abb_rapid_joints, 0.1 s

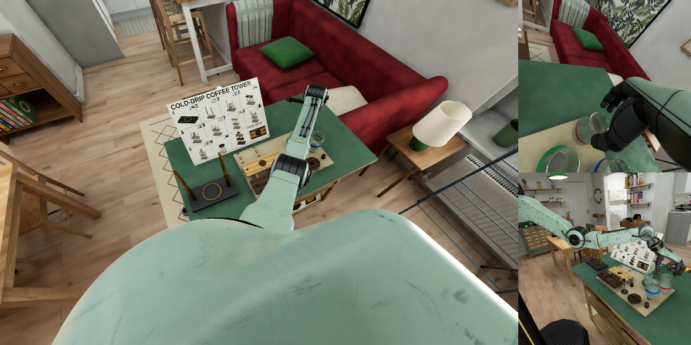R joints 57 48 51 -2 -62 3, 520 -662 126, 0 0 -100, 50 -87 0, 62, tips 19 15 149, 30 96 150, 9 96 150, -13 48 79. Torso joints 719. Camera 84 -41 833, 40 -30 -86, -60 -80 0
MoveAbsJ [57.3,48.2,50.5,-1.9,-61.8,2.9], vmax, fine, tool0;
g_MoveTo 62.0;
Set_thumb [19.0,15.3,148.7];
Set_index [30.4,96.3,150.0];
Set_middle [8.5,96.4,149.9];
Set_ring [-13.3,48.5,79.4];
Set_torso [719.3];

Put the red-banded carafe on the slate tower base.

MoveAbsJ [57.3,47.8,48.6,-1.9,-59.5,3.0], vmax, fine, tool0;
g_MoveTo 62.2;
Set_thumb [19.1,15.1,148.7];
Set_index [30.4,96.5,150.0];
Set_middle [8.5,95.9,149.8];
Set_ring [-13.3,48.8,78.7];
